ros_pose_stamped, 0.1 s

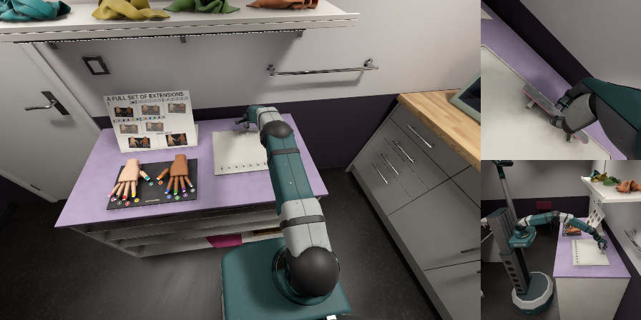R 831 2 34, 0 0 -100, 100 -2 0, 12, tips 15 33 124, 20 60 125, 3 60 125. Base. Head -8 52. Camera 15 162 781, 61 -9 -78, -15 -99 0
pose: {position: {x: 0.8308, y: 0.0023, z: 0.0335}, orientation: {x: 0.713, y: 0.701, z: 0.001, w: 0.001}}
gripper: {position: 0.0122}
thumb: {thumb_x: 0.0150, thumb_y: 0.0326, thumb_z: 0.1237}
index: {index_x: 0.0205, index_y: 0.0597, index_z: 0.1252}
middle: {middle_x: 0.0031, middle_y: 0.0600, middle_z: 0.1253}
base: {forward: 0.0000, left: 0.0000, turn_left: 0.000}
head: {pan: -0.148, tilt: 0.901}

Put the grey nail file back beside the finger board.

pose: {position: {x: 0.8307, y: 0.0014, z: 0.0284}, orientation: {x: 0.713, y: 0.702, z: 0.002, w: 0.001}}
gripper: {position: 0.0004}
thumb: {thumb_x: 0.0179, thumb_y: 0.0571, thumb_z: 0.1135}
index: {index_x: 0.0201, index_y: 0.0429, index_z: 0.1179}
middle: {middle_x: 0.0041, middle_y: 0.0510, middle_z: 0.1213}
head: {pan: -0.150, tilt: 0.901}
